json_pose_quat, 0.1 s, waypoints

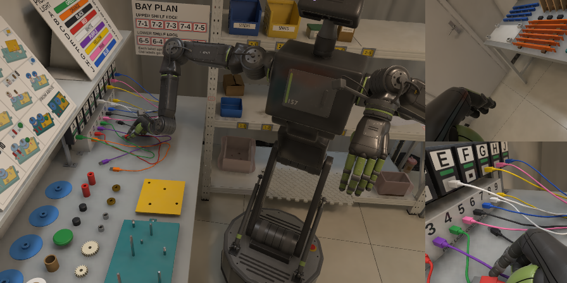R 237 -668 30, 36 -61 -70, -81 -58 9, 2, tips 16 35 125, 16 58 126, 7 45 62, -10 43 56, -22 42 51. L 461 176 372, 0 0 -100, -100 0 0, 96, tips 15 12 123, 21 -106 124, 4 -106 125, -13 -107 122, -28 -104 102. Base. Camera 1153 124 889, -73 -32 -60, -44 90 6
{"right": {"position": [0.237, -0.668, 0.030], "rotation": [0.212, 0.830, -0.404, 0.322], "gripper": 0.002, "thumb": [0.016, 0.035, 0.125], "index": [0.016, 0.058, 0.126], "middle": [0.007, 0.045, 0.062], "ring": [-0.010, 0.043, 0.056], "little": [-0.022, 0.042, 0.051]}, "left": {"position": [0.461, 0.176, 0.372], "rotation": [0.001, 0.707, -0.707, -0.001], "gripper": 0.096, "thumb": [0.015, 0.012, 0.123], "index": [0.021, -0.106, 0.124], "middle": [0.004, -0.106, 0.125], "ring": [-0.013, -0.107, 0.122], "little": [-0.028, -0.104, 0.102]}, "base": [0.000, 0.000, 0.000]}

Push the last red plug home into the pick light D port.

{"right": {"position": [0.230, -0.665, 0.050], "rotation": [0.220, 0.820, -0.424, 0.317], "gripper": 0.000, "thumb": [0.016, 0.050, 0.120], "index": [0.018, 0.043, 0.121], "middle": [0.007, 0.044, 0.063], "little": [-0.021, 0.041, 0.051]}, "left": {"position": [0.460, 0.177, 0.372], "rotation": [0.001, 0.708, -0.707, 0.000]}, "base": [0.000, 0.000, 0.001]}
